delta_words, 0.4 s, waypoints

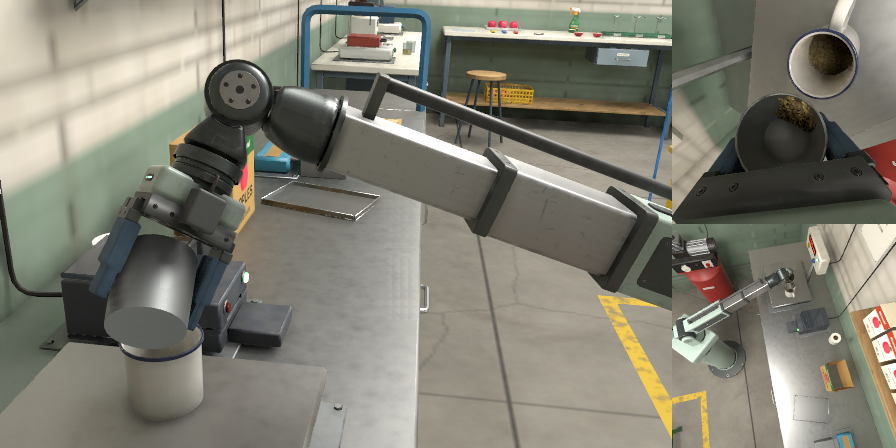R -171 307 582, -35 80 -48, 76 54 35, 82. Camera 528, 1 36 93, 100 -3 0

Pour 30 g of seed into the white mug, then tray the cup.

R right 16 up 16 away 101 tipaway 10 cw 2 tipleft 1 close 10
